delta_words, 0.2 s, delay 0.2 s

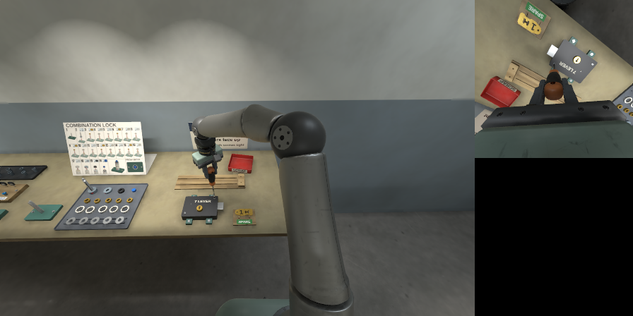R -113 540 527, 2 100 -1, -79 1 -62, 31. Camera 749, 0 65 76, 100 0 0

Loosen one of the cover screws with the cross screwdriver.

R down 5 near 1 ccw 56 close 8
